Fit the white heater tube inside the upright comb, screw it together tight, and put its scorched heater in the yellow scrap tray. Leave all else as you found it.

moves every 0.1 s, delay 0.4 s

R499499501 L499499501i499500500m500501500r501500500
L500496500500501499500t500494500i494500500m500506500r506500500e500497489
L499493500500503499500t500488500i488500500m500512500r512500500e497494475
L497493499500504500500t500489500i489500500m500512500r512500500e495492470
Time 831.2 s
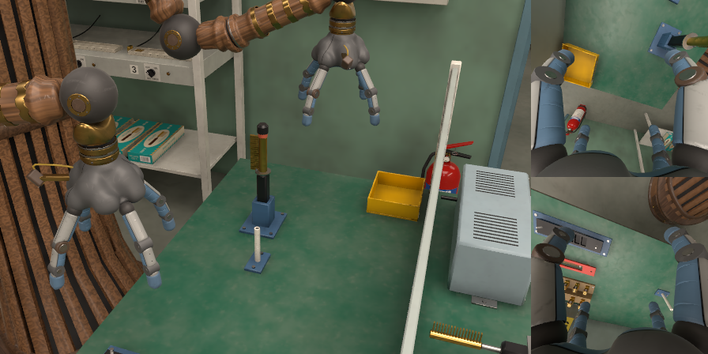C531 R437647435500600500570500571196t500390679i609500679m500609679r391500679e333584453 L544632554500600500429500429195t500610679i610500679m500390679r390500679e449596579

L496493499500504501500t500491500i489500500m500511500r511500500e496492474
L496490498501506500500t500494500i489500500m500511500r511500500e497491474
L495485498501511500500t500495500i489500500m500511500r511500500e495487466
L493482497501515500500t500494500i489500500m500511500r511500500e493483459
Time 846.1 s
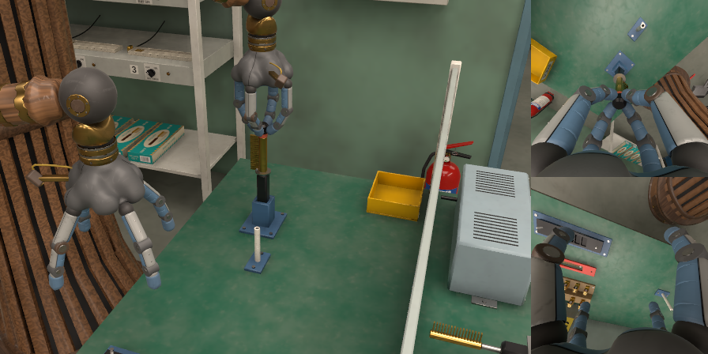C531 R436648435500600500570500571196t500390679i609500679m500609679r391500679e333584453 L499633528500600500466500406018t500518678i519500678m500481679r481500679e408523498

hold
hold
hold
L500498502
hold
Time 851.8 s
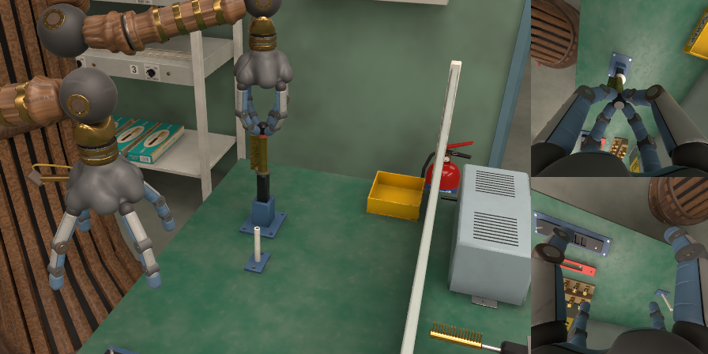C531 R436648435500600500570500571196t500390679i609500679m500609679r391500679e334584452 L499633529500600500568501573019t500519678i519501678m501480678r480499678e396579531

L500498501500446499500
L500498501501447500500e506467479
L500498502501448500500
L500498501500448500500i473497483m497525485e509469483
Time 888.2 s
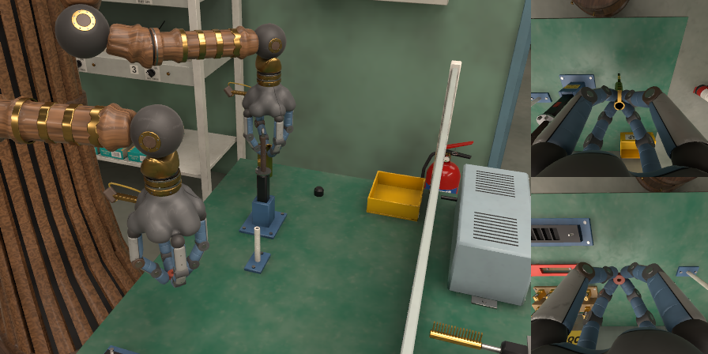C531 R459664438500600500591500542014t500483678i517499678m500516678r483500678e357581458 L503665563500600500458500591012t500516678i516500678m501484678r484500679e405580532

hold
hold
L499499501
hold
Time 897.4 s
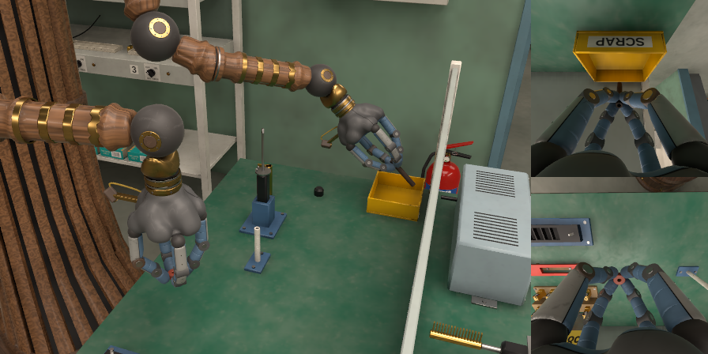C531 R459664438500600500591500542014t500483677i517500678m500517678r483500678e357581458 L583672554568570476477551583005t500512678i513500678m499487678r488500678e439588551

L499505500
L498501501
hold
hold
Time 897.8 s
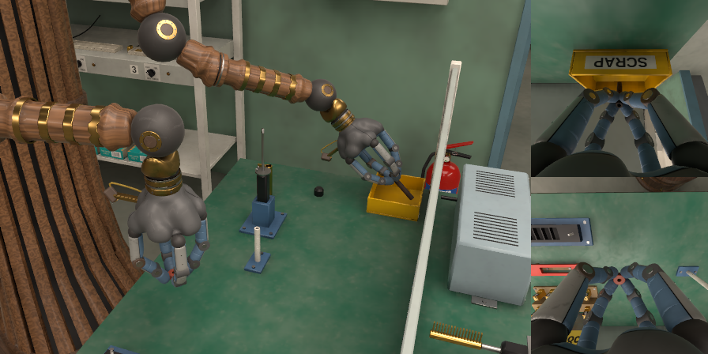C531 R459664438500600500591500542014t500483677i517500678m500517678r483500678e357581458 L583681554567570475478551583005t500512678i513500678m499487678r488500678e441589556

Rr527496482
hold
Lt500491495i486502492m502515491r514498492
L499498500499499500500t500501500i499500500m500501500r501500500
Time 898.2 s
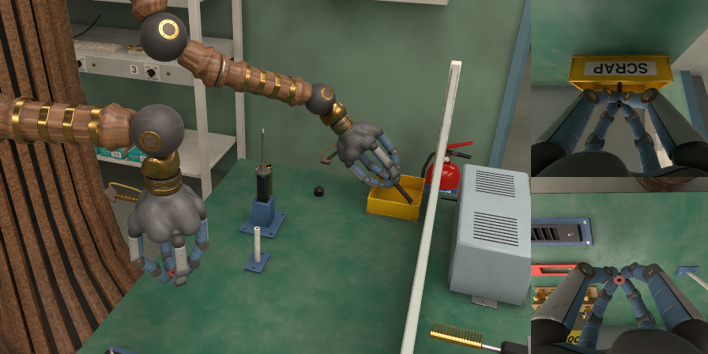C531 R459664438500600500591500542014t500483677i517500678m500517678r483500678e357581458 L583683554567570475478551583005t500512678i513500678m499487678r488500678e442590556

Li501500500m500499500r499500500
L498497500500500500500t500501499i501500499m500499499r499500499
Lt500501499i501500499m500498499r499499499
L498497501t500502499i502500499m500498499r498500499
L498497501t500508500i508500500m500492500r492499500
L498496501t500508501
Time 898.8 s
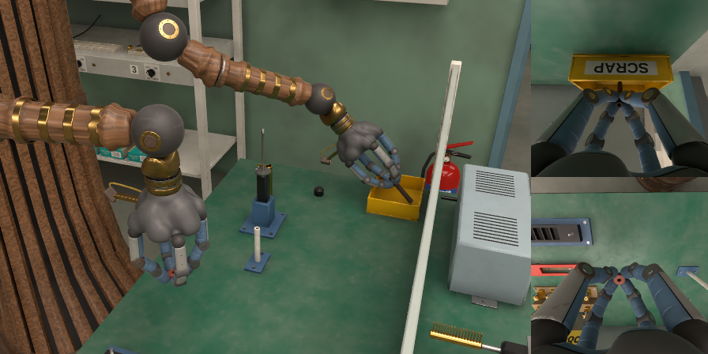C531 R459664438500600500591500542014t500483677i517500678m500517678r483500678e357581458 L583683554568569475477551583009t500515678i515500679m499486679r486501679e442589556

L496491501t500505501i506500501m501494501
L492483502r497500501
L486472501501501500500t500500501e483498486
L478461499502501502500e476495479
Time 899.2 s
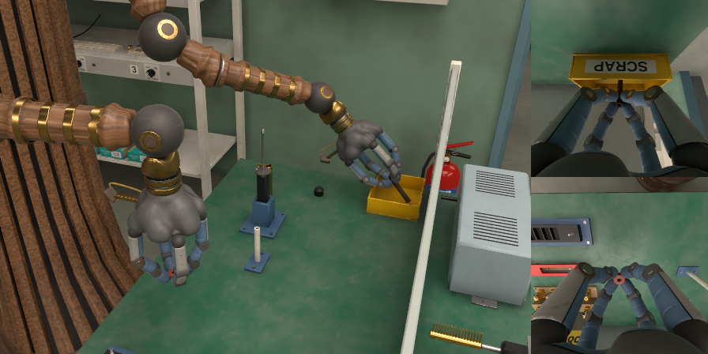C531 R459664438500600500591500542014t500483677i517500678m500517678r483500678e357581458 L583682554567570475477551583015t500518677i517500678m499483678r483500678e441589556

L469456491503502505500e472490472
L460459481506503508500e472485466
L455466472507503511500e473480463
L453473466508503512500e475477464
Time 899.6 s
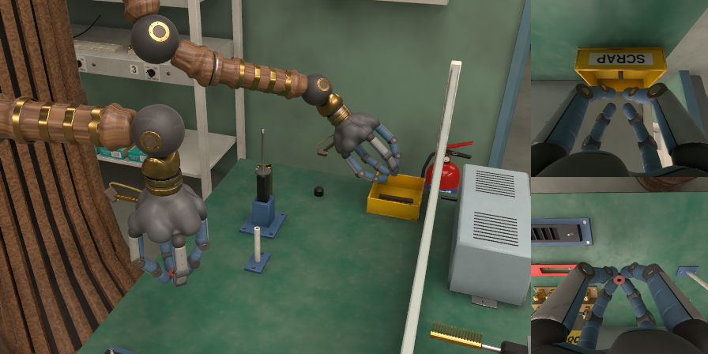C531 R459664438500600500591500542014t500483677i517500678m500517678r483500678e357581458 L580678555567570475478551583026t500523678i523500678m500477679r478500678e436590553

L453479463508504512500e476476467
L453483461507504513500e478476470
L453486461507504513500e480476473
L453489460507505513500e481476475
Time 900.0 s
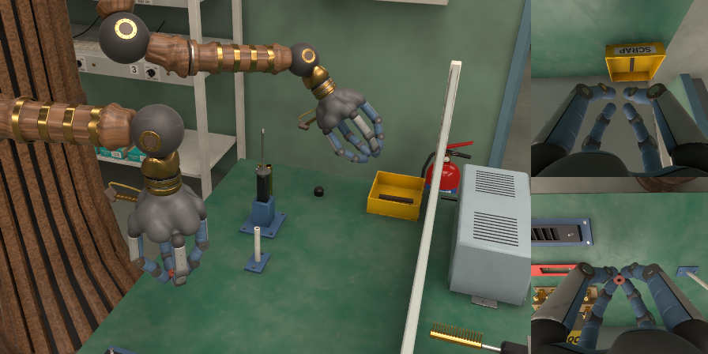C531 R459664438500600500591500542014t500483677i517500678m500517678r483500678e357581458 L563659548559578478476542588026t500523679i523500678m500477679r477500679e422585540

L452493458507505513500e483477478
L453496457507505514500e485479481
L454499457506505514500e488480484
L454502457506505513500e491481486
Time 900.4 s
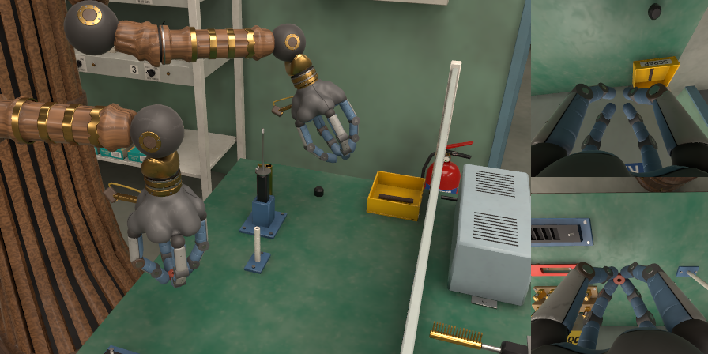C531 R459664438500600500591500542014t500483677i517500678m500517678r483500678e357581458 L543652532543589484475528593026t500523679i523500679m500477679r477500679e410575527

L454507456506505513500e494483488
L456513457505505513500e500486489
L461521462504505512500e505492493
L467529468503504510500e510498498
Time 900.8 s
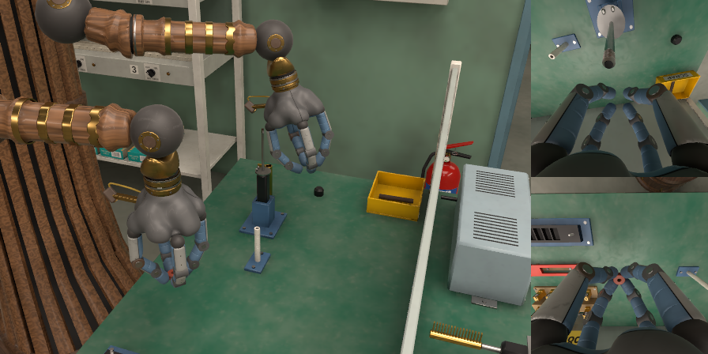C531 R459664438500600500591500542014t500483677i517500678m500517678r483500678e357581458 L522650514525596491478515597026t500523679i523500679m500477679r477500679e401567520

L477531479502503507500e513503501
L488526490501501504500
L496516498
L500506501
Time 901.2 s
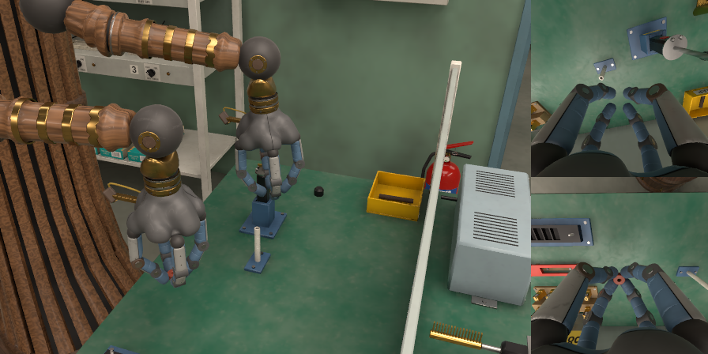C531 R459664438500600500591500542014t500483677i517500678m500517678r483500678e357581458 L502656496507600498484503599026t500523679i523500679m500477679r477500679e397562516

hold
hold
hold
hold
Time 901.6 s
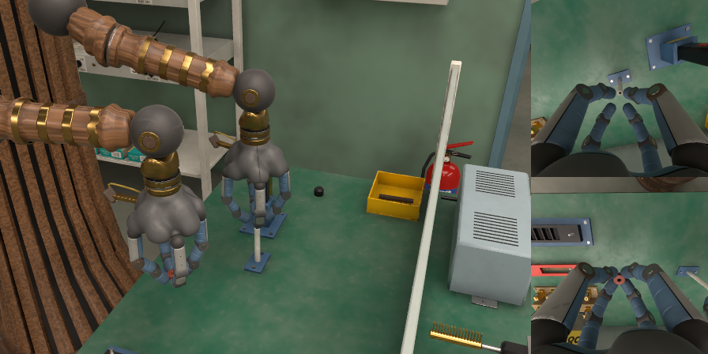C531 R459664438500600500591500542014t500483677i517500678m500517678r483500678e357581458 L496668489500600501486499599026t500523679i523500679m500477679r477500679e400563517

hold
L500499502
hold
L500499502
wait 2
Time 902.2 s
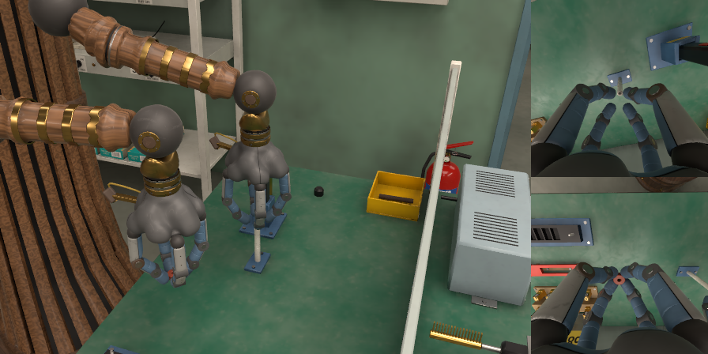C531 R459664438500600500591500542014t500483677i517500678m500517678r483500678e357581458 L496668489500600500486500599026t500523679i523500679m500477679r477500679e400563517

L500506502
L500513502
L500516502
L500516501
L500514501
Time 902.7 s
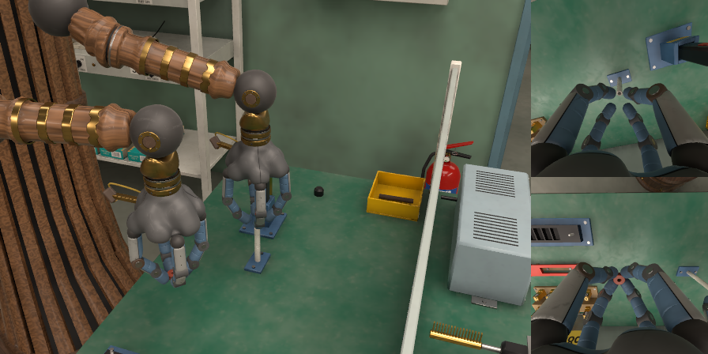C531 R459664438500600500591500542014t500483677i517500678m500517678r483500678e357581458 L496668490500600500486500599026t500523679i523500679m500477679r477500679e400564517

L500510502
L499505502
Rt499518489i474502483m498477486
hold
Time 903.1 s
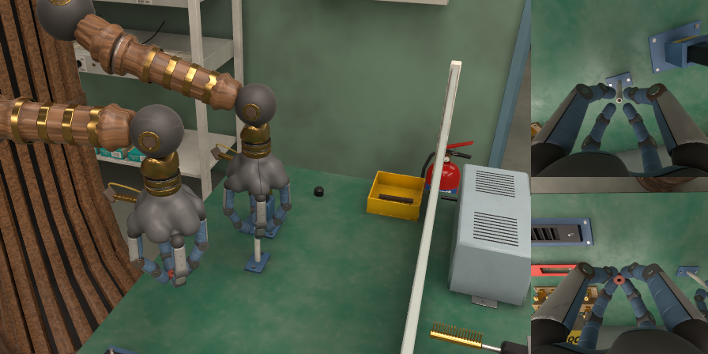C531 R459664438500600500591500542014t500483677i517500678m500517678r483500678e357581458 L496675490500600500486500599026t500523679i523500679m500477679r477500679e403566519

hold
L500499501t500495500i496500500m500505500r505500500
hold
Lt500494500i495500500m500505500r505500500
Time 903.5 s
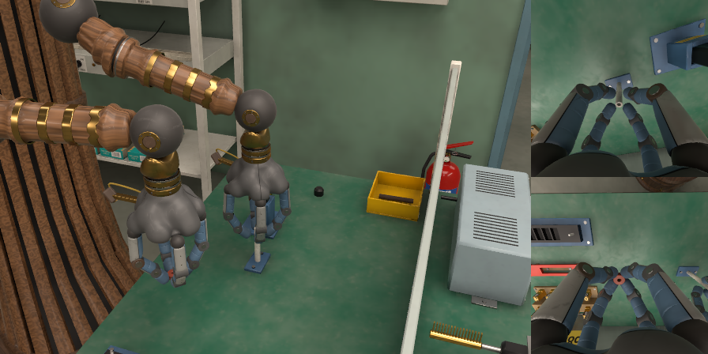C531 R459664438500600500591500542014t500483677i517500678m500517678r483500678e357581458 L496678490500600500486500599026t500523679i523500679m500477679r477500679e404568520

Lt500494500i495500500m500505500r505500500
Lt500494500i495500500m500505500r505500500
Lt500494500i495500500m500505500r505500500
Lt500494500i495500500m500506500r506500500
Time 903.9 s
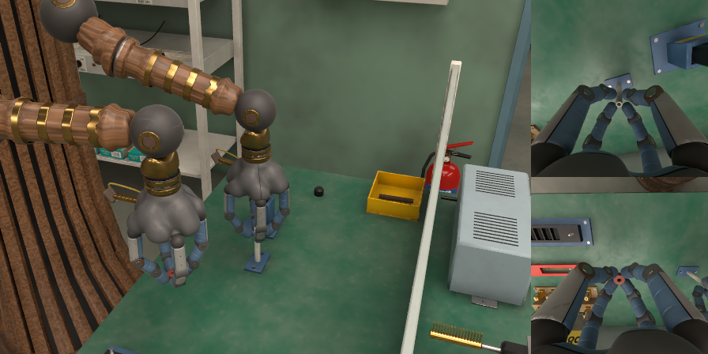C531 R459664438500600500591500542014t500483677i517500678m500517678r483500678e357581458 L496678490500600500486500599018t500519679i520500679m500481679r481500679e404568520

Lt500500499i499500500m500501499r506500500
Lt500494496i494500496m500508495r506500496
Lt500486491i483500489m500519488r517500488
Lt500479488i473500482m500528482r525500482
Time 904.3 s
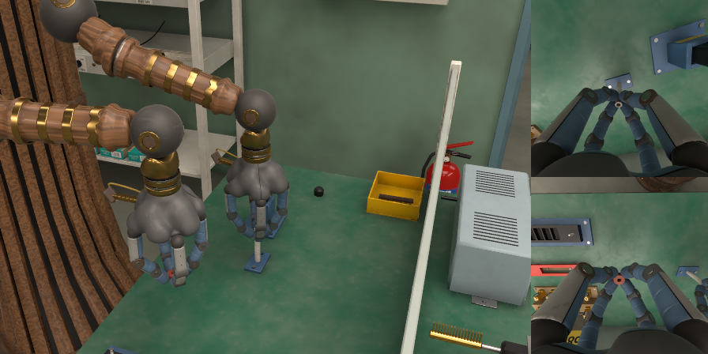C531 R459664438500600500591500542014t500483677i517500678m500517678r483500678e357581458 L496677490500600500486500599009t500513680i515500679m500484680r486500679e404568520

Lt500479486i471500480m500530479r528500480
L500494501i472500481m500530480r527501481e504495496
L499485501t500480487
L499472501
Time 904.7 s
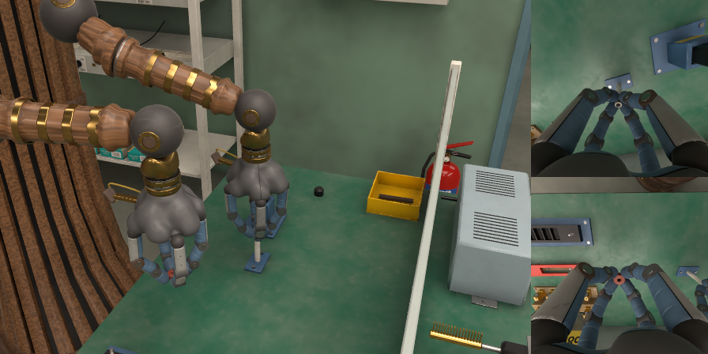C531 R459664438500600500591500542014t500483677i517500678m500517678r483500678e357581458 L496678490500600500486500599006t500511679i514500678m500486679r488500678e404568520

L500457502
L500446504e491480486
L500442508e492477485
L501441512e493479487
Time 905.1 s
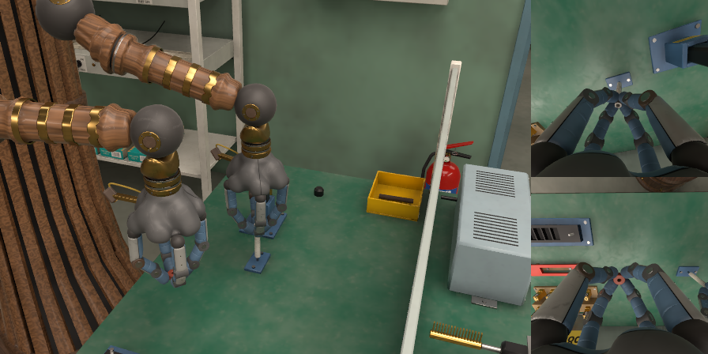C531 R459664438500600500591500542014t500483677i517500678m500517678r483500678e357581458 L496673490500600500486500599005t500511679i514500678m500486679r488499678e403566519

L502442518e495481488
L503444524e498482489
L503446530e501484491
L503450535e504487493
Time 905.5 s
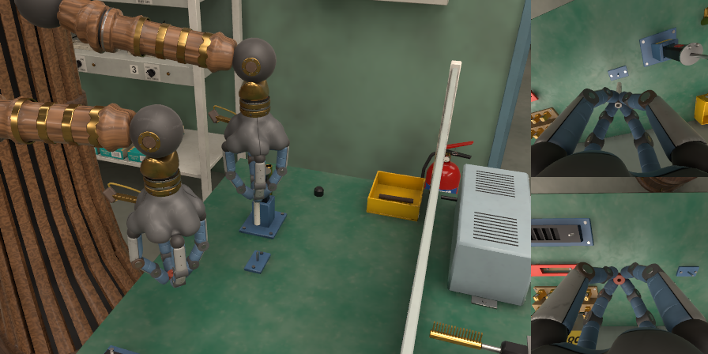C531 R459664438500600500591500542014t500483677i517500678m500517678r483500678e357581458 L496650492500600499486501599005t500511679i513500678m500486679r488500678e396558514

L504455541e507490494
L505460545e511493495
L505467550e514497497
L504479545e515501499
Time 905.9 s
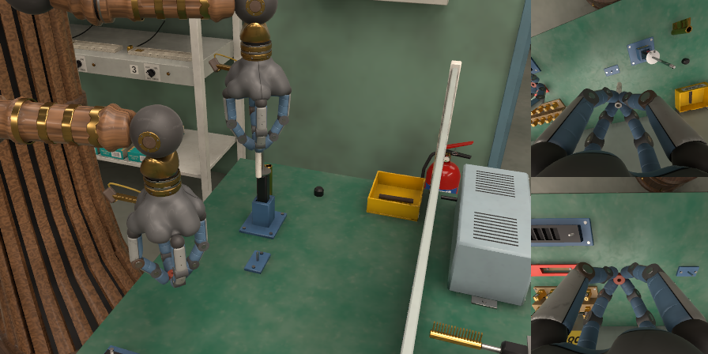C531 R459664438500600500591500542014t500483677i517500678m500517678r483500678e357581458 L497629501501600499486501599005t500511679i513500678m500486679r488500678e392551510

L503492534e513504501
L502501522e510505502
L501505510
L500505503
